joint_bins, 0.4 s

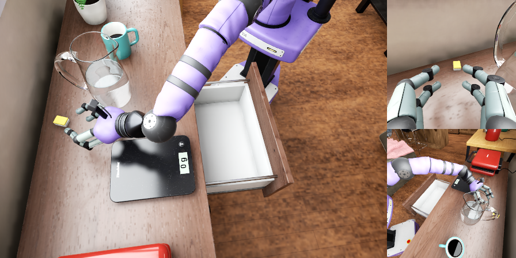R joints -6 73 -3 42 -71 61 -163, 834 -153 848, 38 -82 -42, -91 -41 -1, 44, tips 19 -30 147, 18 30 147, -18 30 147, -18 -30 147. Torso joints 441. Camera 886 243 1401, -38 -25 -89, -62 79 4

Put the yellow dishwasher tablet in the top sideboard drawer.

135 137 130 110 132 128 113 89 128 128 128 128 128 128 128 128 128 128 128 128 128
